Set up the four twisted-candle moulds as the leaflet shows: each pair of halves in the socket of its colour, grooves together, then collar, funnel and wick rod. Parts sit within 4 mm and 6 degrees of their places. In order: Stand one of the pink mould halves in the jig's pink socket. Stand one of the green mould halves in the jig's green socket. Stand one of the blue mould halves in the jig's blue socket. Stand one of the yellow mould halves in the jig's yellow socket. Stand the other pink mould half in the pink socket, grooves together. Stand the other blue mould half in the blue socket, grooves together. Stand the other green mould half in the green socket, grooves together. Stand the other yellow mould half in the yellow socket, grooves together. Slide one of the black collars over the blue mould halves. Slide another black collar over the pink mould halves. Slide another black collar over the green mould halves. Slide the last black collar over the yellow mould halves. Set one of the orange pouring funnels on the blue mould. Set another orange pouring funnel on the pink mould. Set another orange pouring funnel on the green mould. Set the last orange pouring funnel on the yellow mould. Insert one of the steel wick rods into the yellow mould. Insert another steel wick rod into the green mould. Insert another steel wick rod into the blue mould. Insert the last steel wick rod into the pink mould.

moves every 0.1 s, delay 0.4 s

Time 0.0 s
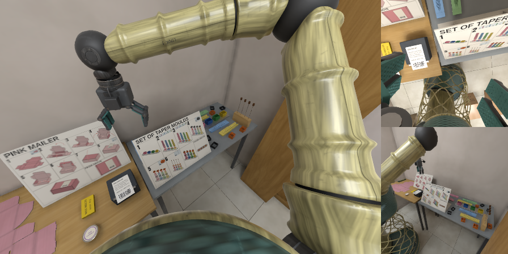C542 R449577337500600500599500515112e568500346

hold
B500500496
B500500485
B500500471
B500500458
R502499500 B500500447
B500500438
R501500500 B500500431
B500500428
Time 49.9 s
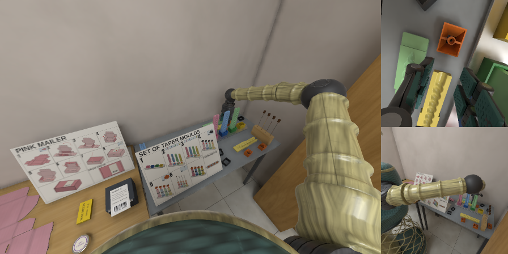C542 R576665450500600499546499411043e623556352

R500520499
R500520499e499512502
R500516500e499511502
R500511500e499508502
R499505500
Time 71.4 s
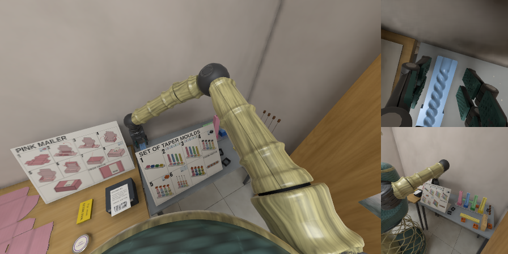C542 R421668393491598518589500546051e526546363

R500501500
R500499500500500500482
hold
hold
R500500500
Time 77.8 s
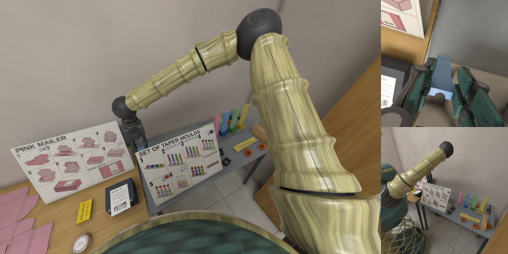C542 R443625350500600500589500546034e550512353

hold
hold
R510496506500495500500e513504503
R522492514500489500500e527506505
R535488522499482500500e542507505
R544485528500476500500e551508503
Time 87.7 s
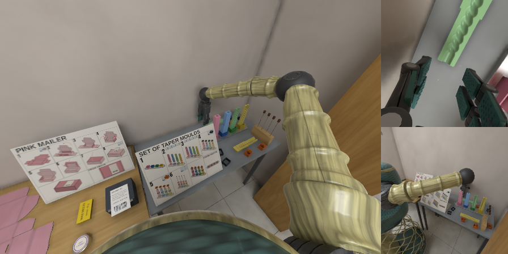C542 R530662444501600499556499417051e601553362

R500508500
R500516499
R500520499
R500519500e499512502
R500516500e500513502
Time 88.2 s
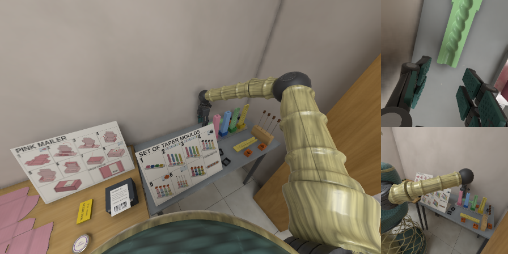C542 R530665444501600500546499411051e600553362

R500512500
R500505500
hold
hold
R499499500500500500483
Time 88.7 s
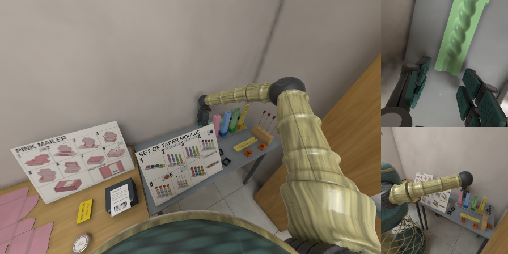C542 R530675444501600500546499411051e598559364

R499500500
hold
hold
hold
hold
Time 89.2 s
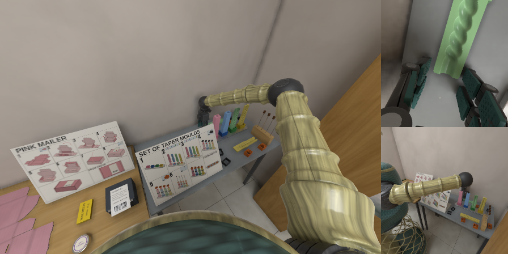C542 R530676444501600500546499411048e598560364

R499487500
R500473500501500498500
R502458501503500495500e500471495
R504450501504500491500e497465493
R510447505506500489500e493461493
R516448508506500488500e495463491
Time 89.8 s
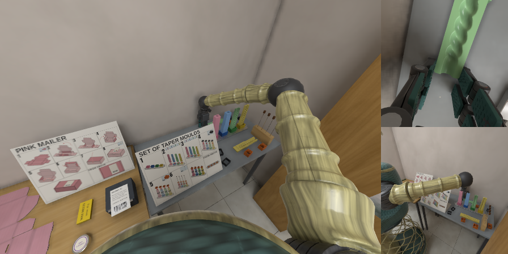C542 R530674444501600500547499411036e598559364

R525452513503500493500
R531458516499500501500
R537466519493500511500e531505490
R538472520489500519500e537524493
R539480520488500522500
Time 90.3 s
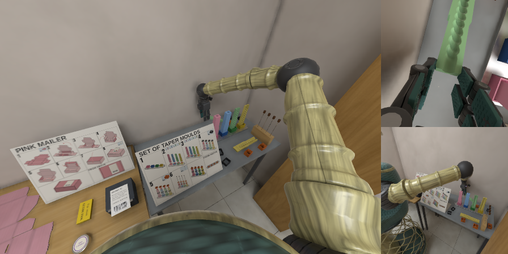C542 R535648446516598509547500411036e597540360

R539487520490500520500
R537494519496500509500
R534500518502500497500
R528505515505500489500e496499502
R522508512507500486500
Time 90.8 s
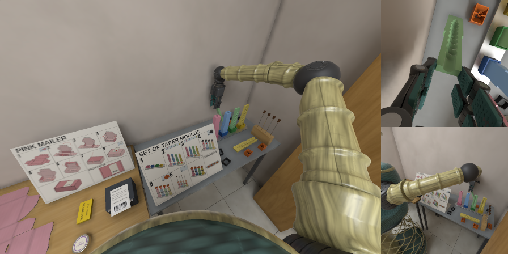C542 R551631455498600498547499412036e612544356

R513507507505500490500
R504505502
hold
hold
R499492499500499499494
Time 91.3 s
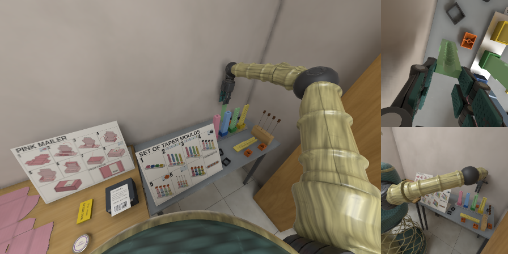C542 R571628466497600498547500412036e613546356

R499478499500497499500
R499460498500493500494e501485495
R500447497500488500500e501482494
R502442496500485500500e501479493
R502442494500483500500e502479492
